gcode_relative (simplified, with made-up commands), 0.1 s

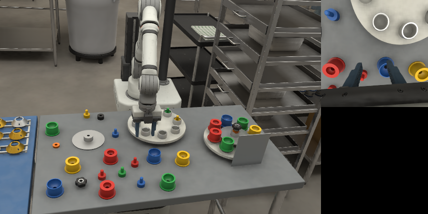R 557 -69 102, -1 1 -100, 0 100 1, 53. Base. Camera 1642 -316 912, -82 23 -52, 21 97 10

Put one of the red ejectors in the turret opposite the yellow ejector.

G91 G1 X16.7 Y-11.2 Z-6.6
